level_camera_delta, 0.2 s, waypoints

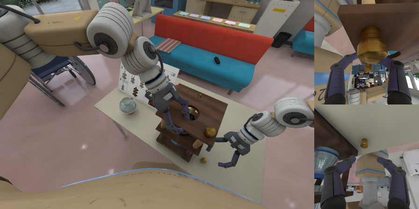R 260 538 99, -48 83 -28, 49 -1 -87, 53, tips 0 -35 146, 0 34 147. L 86 325 160, 54 77 -34, 54 0 84, 32, tips 0 23 146, 0 -26 146. Base. Head 4 54. Camera 634, 0 81 58, 100 0 0

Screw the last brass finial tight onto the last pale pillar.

R488527502501502502501i500500500 L500500500500500500485t500478492i500534485 B500500500 E500500
